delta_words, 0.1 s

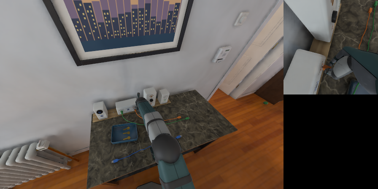R -54 702 509, -66 67 34, 73 67 9, 2, tips 16 35 123, 16 58 126, 7 45 62. Base. Head 75 45. Camera 770, 0 71 71, 100 0 0

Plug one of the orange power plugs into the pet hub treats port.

R left 5 up 1 away 9 tipaway 0 close 1t506529486i507467483m500500501 B500500500
